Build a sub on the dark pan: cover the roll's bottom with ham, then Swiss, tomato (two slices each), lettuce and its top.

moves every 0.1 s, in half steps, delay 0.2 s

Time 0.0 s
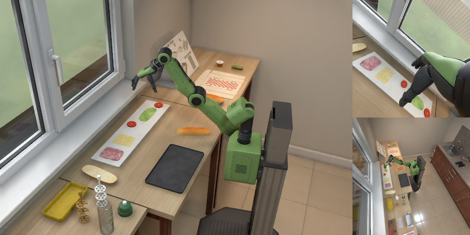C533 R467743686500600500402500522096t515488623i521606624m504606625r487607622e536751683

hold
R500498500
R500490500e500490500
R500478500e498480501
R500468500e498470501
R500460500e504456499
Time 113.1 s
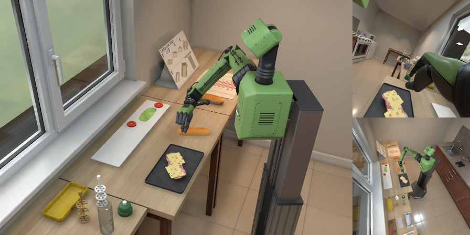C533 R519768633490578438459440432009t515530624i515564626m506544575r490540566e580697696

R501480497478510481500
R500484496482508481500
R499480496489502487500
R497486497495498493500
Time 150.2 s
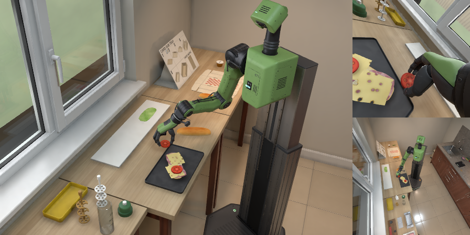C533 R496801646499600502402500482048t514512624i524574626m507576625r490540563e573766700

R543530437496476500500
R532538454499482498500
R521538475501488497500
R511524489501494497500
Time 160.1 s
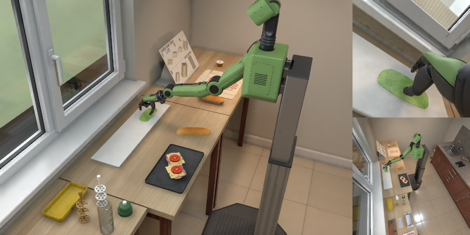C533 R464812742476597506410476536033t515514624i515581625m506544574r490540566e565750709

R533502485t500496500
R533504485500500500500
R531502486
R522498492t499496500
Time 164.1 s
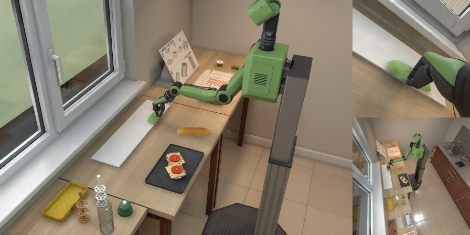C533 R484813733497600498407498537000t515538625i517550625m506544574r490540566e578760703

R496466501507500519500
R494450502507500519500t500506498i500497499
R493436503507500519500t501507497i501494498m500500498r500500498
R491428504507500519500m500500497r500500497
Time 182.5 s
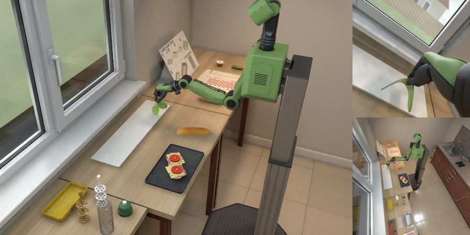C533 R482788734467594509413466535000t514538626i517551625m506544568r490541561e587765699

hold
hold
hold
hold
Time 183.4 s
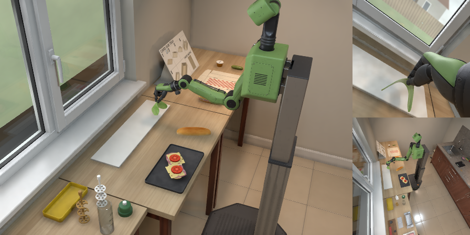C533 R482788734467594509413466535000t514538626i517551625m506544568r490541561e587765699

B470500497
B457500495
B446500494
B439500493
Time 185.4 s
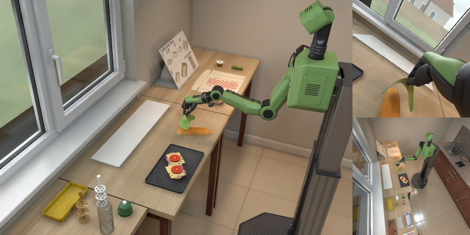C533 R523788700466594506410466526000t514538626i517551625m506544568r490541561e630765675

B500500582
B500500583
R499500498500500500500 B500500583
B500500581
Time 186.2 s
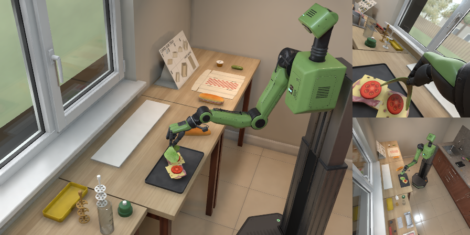C533 R503788623467594489408466482000t514538626i517551625m506544568r490541561e611765652

R501500502 B500500546
B500500536
B500500525
R501500502 B500500513
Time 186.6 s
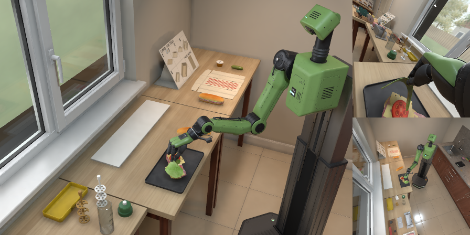C533 R506788596470594484412466467000t514538626i517551625m506544568r490541561e607765642

hold
hold
hold
R500500500
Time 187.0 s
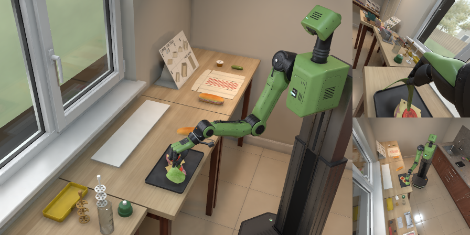C533 R508788588470594483414466462000t514538626i517551625m506544568r490541561e606765639

hold
hold
hold
hold
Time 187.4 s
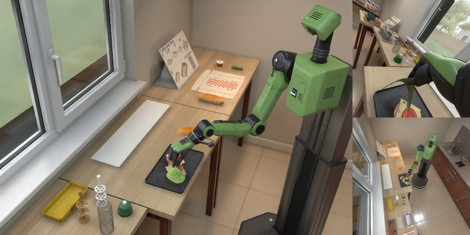C533 R507788589470594483414466463000t514538626i517551625m506544568r490541561e606765640

hold
hold
hold
R490496519500504500500
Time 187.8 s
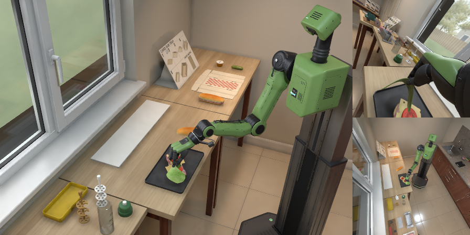C533 R507788589470594483414466463000t514538626i517551625m506544568r490541561e607765640

R479494540501508502500
R467492561501512502500
R462494574500516500500
R457496585500520500500
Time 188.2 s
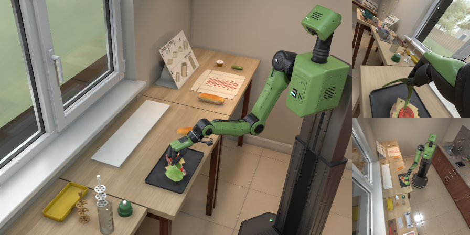C533 R505788593469594484413465465000t514538626i517551625m506544568r490541561e605765642

R458502588500520500500
R471516583497520499500
R489530574497516499500
R512540549496508501500
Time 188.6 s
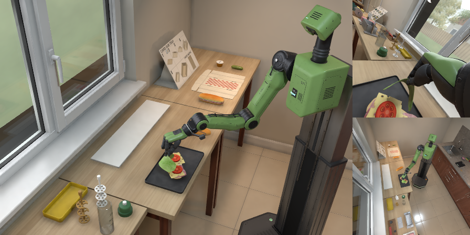C533 R497787609467594488409465476000t514538626i517551625m506544568r490541561e600764653

R530542523495502504500
R539542507493498505500
R542542504493498505500
R542544504493498505500
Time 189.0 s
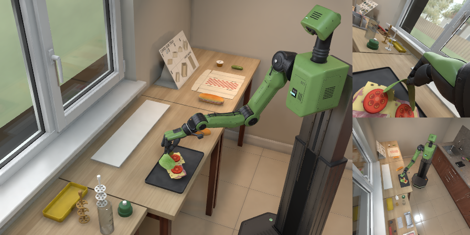C533 R499794619466593487408464484000t514538626i517551625m506544568r490541561e604765661

R541542506493498503500
R543534505493498503500
R539524502494498502500
R526514501496498501500
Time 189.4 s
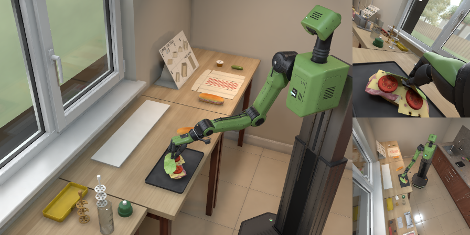C533 R507803620464591482409461484000t514538626i517551625m506544568r490541561e613768665

hold
hold
hold
hold
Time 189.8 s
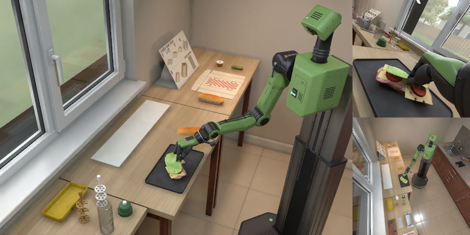C533 R513806621463590479410459485000t514538626i517551625m506544568r490541561e619769667

hold
R501498497
hold
hold
hold
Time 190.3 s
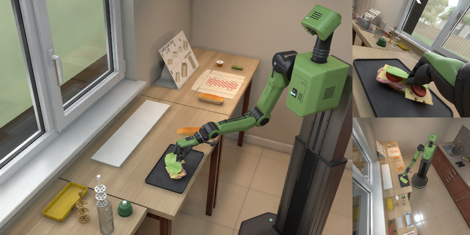C533 R512806620463590479410459485000t514538626i517551625m506544568r490541561e618769667

R502496499t501509497i501495498
R506492500t501502499i500502500m500500502r500499502
R513492501t501495499i499509500m500500505r500499505
R520492503t501492499i498511500m500500505r500499505
R525488504498500501500t500491499i498511500
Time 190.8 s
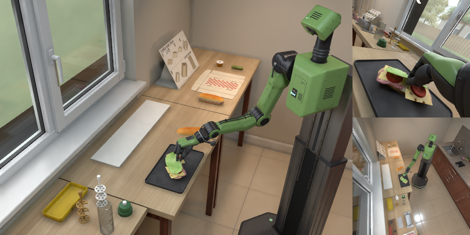C533 R513805620463590479410459485000t514539625i517553626m506544570r490541562e619769667

R527484503t500495500i499506500
R524474502t500498500i500502500
R517462500500500500500
R508452499
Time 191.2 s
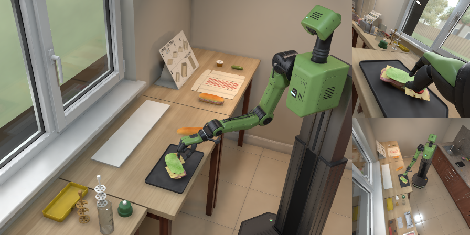C533 R518802621463590477410459485009t515530625i515564625m506544574r490540566e623769669

R501448497502500499500
R499464498
hold
R500498500500500500500
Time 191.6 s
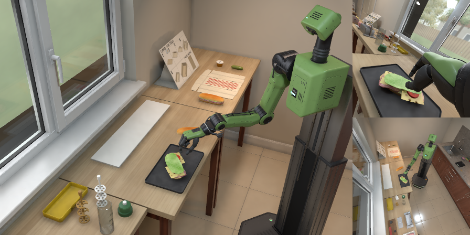C533 R520793621463590478410459485009t515530625i516563625m506544574r490540566e624769671

hold
B500500501
B500500506
B500500511
B500500512
hold
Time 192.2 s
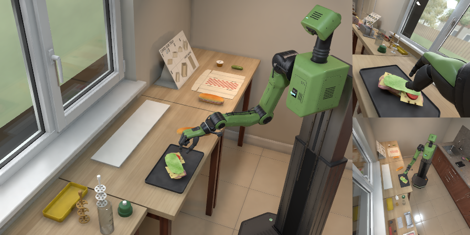C533 R520792620463590478410459484009t515530625i516563625m506544574r490540566e623769671

hold
hold
hold
Rt500496501i500505502m500500504
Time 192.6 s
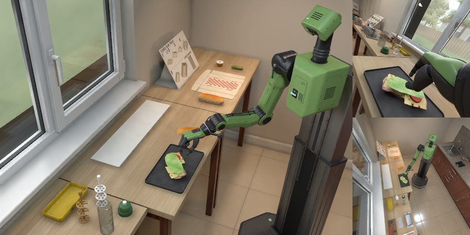C533 R520792617464590478410459482009t515530625i516563625m506544574r490540566e622769670

Rt499485502i501517502m499501518
Rt500470501i504530501m498520540
Rt500464498i507534497m497547545
Rt501472496i506525496m501557530
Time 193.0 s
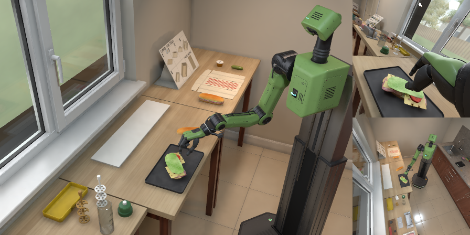C533 R520792617464590477410459482012t515528625i516567627m506543577r490540566e622769670

Ri504513497m502536510
Rm502521500
hold
hold
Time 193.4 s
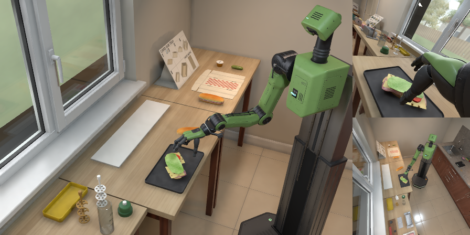C533 R520792617464590478410459482096t515489623i523605624m505598626r490540566e622769670

hold
R504496526499504498500t500504501i500496501m500497500
R508492557498510494500m500496500
R511490581498518488500
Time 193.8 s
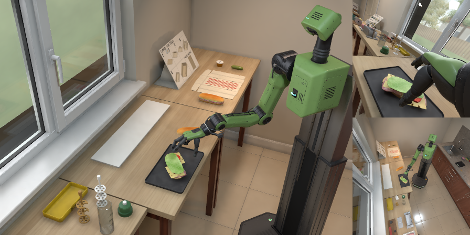C533 R520792617464590477410459482096t515487623i523606624m506606625r490540566e622769670

R511490592496524484500
R507488592494530483500
R503488582494532483500
R500488575494534485500
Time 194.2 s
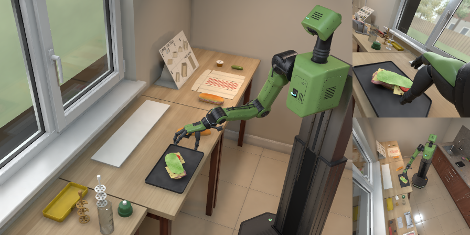C533 R522790632467592480406466494096t515491624i523602625m506603625r490540566e622765684

R500488568495536487500
R499488566497536486500
R500486562498536488500
R501488559498536490500
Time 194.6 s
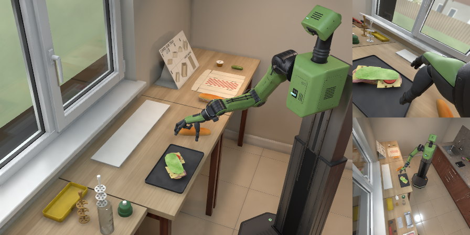C533 R523788648473595482405476518096t515491624i523602625m506603625r490540566e618758698

R503490559497538493500
R507492557499538492500
R508492557500538494500
R510494554500538494500
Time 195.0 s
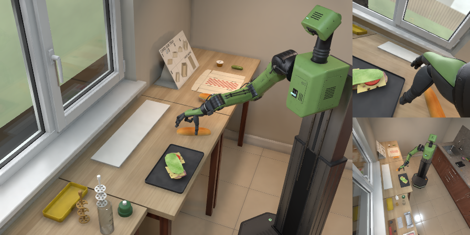C533 R524786661476596487411484543096t515491624i523602625m506603625r490540566e615753704

R511498551500538494500
R514500548502538493500
R516502548502536493500
R517504545500536496500
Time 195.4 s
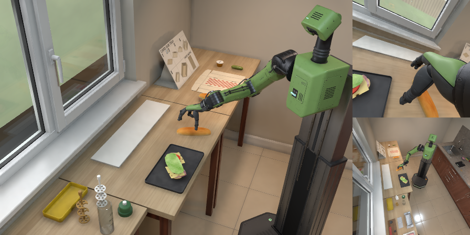C533 R525785671477597491424488563096t515491624i523602625m506603625r490540566e613749707

R517508540500538494500
R520512535500538494500
R520514531500538494500
R519518529500538494500
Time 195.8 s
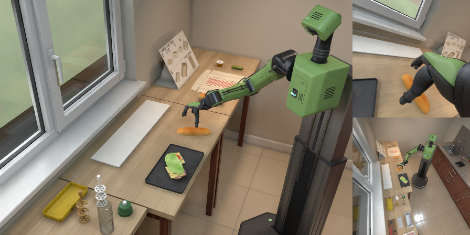C533 R529786681480598498445491583096t515491624i523602625m506603625r490540566e611748708

R519520527499538492500
R517522528500536494500
R513526529502536493500
R510532537502534493500
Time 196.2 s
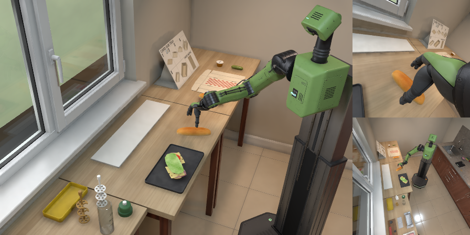C533 R534790688485599502470494595096t515491624i523602625m506603625r490540566e610750705

R505538543504530494500
R505542537502522495500
R506542521499514496500
R505526509
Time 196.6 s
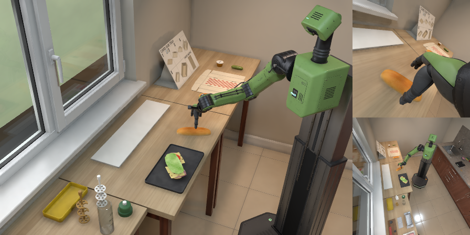C533 R536797695490599506493493600096t515491624i523602625m506603625r490540566e608752702

R501508502500502500500
hold
R500500500
R501504502t500507501i501495500m500496500
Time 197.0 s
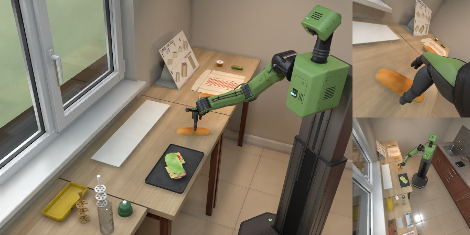C533 R537803698492599507500493600096t515491624i523602625m506603625r490540566e608753700

R501524502496498501500t500508501i501487500m500488500
R501548504494496502500m500488500
R503560503493498503500t499505500i500495500m500495500
R503558501492502501500t499504500i500499500m500498500
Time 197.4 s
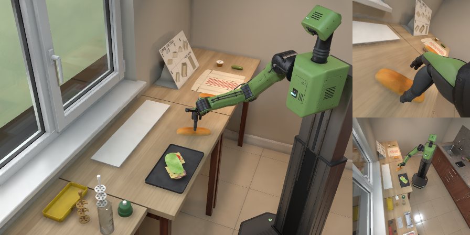C533 R536804698492600506499494600085t516497624i524596625m506598625r490540566e608753700

R500544500t500504500
R497526499496502500500t500504500i499497500m500496500
R499512498t500502500i499500500m500499500
hold
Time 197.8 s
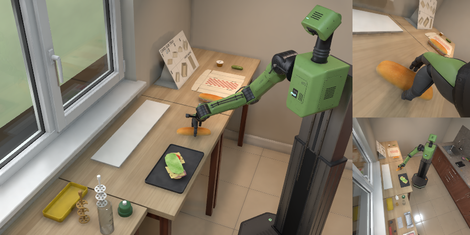C533 R537816698491600501500499600073t515502625i524590625m506591625r490540566e610756697

Ri500501500
hold
Rt500503500i501495500m500496500
R502500499500500500500t500504500m500495500
R502498499t500504500i500495500
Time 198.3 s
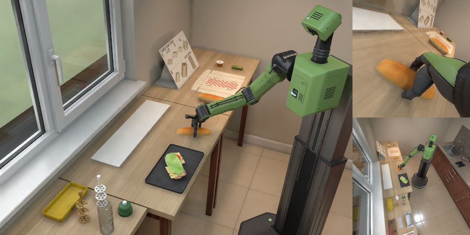C533 R537817698491600500500500600071t515504625i523590625m506590625r490540566e610756697

Rt500504500i500495500m500495500
Rt500504500i500495500m500495500
Rt500499500i500499500m500495500
Rt500502500i500499500m500499500
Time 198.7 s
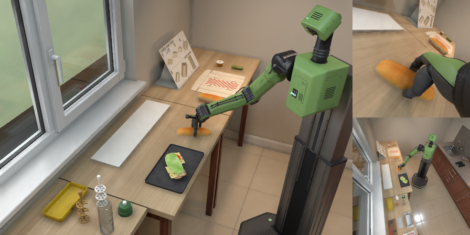C533 R537817698491600501500499600062t515508625i524584625m506585625r490540566e610756697

Rt500505500i500499500r500500498
Ri500498500r500500497
Rm500499500r500500497
R500498500i499497500m500498500r500501498
R500496500r500501498
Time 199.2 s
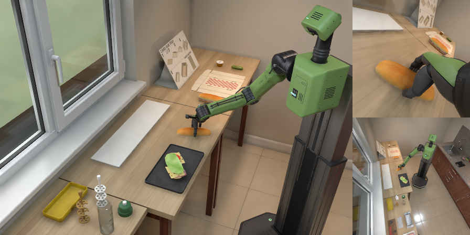C533 R537817698491600500500500600060t515508625i524583625m506584625r490540564e610756697

R500492500500498500500
R502486499503498501500
R502476499
R499464498504498500500
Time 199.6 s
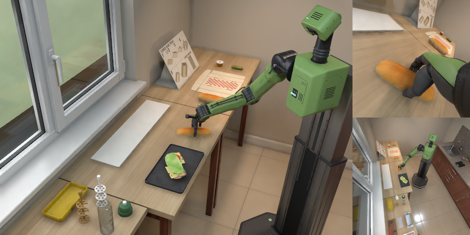C533 R537816698491600501500499600059t515509625i523582625m506583625r490541562e610756697

R499454498506498500500
R499450498506498500500
R499452498506498500500
R499456498506500500500
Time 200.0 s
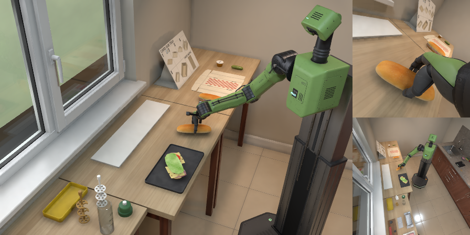C533 R537811698491600503498497600059t515509625i523582625m506583625r490541561e610754700

R500462500504500500500
R500476500503500501500
hold
hold
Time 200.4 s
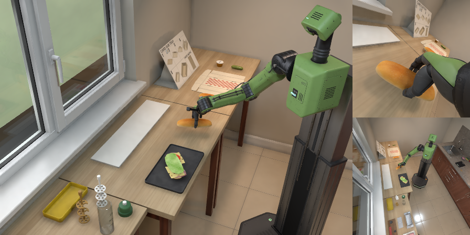C533 R537800698491599508498492600058t515509625i523582625m506583625r490541561e609752702

hold
R491486476496494500500
R482476453493486498500
R477476438489476498500
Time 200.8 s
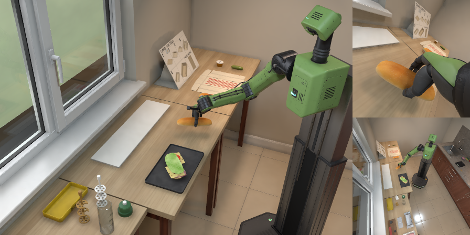C533 R537799698490599508497491600058t515509625i523582625m506583625r490541561e609752702

R476486436489470498500t500504500i501498500m500498500
R476490443490466497500
R477494451492464496500
R478494457495462498500i500497500
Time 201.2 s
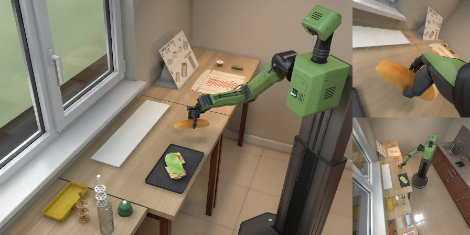C533 R533795687491600500483498598058t515510625i523582625m506582625r490541561e606753698

R478496459496464500500t500504500
R480498458497464499500
R481500456497464499500
R481500456498462501500
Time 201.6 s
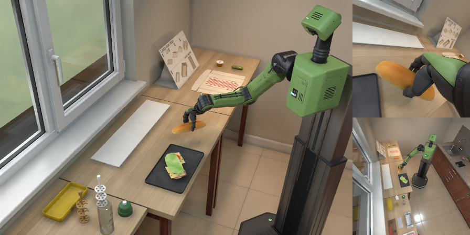C533 R527794677494600494455503589057t515510625i524581625m506582625r490541561e606755695

R481500454498462501500
R482502453498464501500
R484502451500464500500
R485504450500464500500
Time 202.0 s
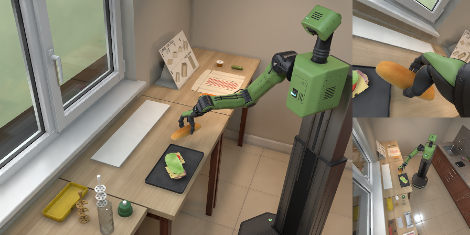C533 R523794668496600492433503574056t515510625i524581625m506582625r490541561e606757692

R484506446501464502500
R485506444501464502500
R485506442501464502500
R486508439501464502500
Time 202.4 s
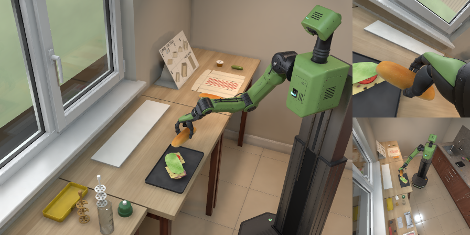C533 R521795659498600492418503557056t515510625i524581625m506582625r490541561e605760686

R485510437501464504500
R485512433501464504500
R483512427503464503500
R481514422503464503500t501504500m500498500
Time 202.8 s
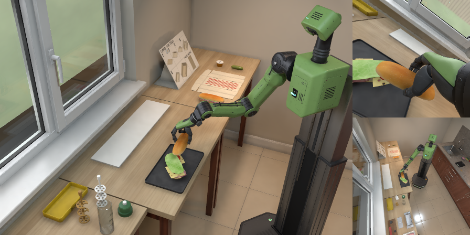C533 R517797645499600493405501531056t515510625i524581625m506582625r490541561e605763678

R477516417501464504500
R475522417501468502500
R476528424501474502500
R484534446500482500500
